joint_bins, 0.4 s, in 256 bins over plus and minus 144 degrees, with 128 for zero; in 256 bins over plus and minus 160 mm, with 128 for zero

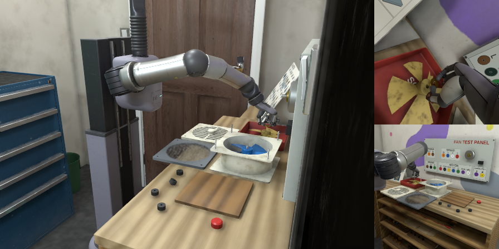R joints 108 -5 60 75 -103 -53 81, 554 163 59, 0 0 -100, 99 16 0, 9, tips 15 25 90, 14 56 92, 5 37 55, -9 36 48. Torso joints 696. Base. Camera 717 -1015 463, -39 86 -33, 91 41 0

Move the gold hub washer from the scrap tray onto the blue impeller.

128 128 128 128 128 128 128 0 128 128 128 128 128 128 128 128 128 128 128 128 128 128 128 128
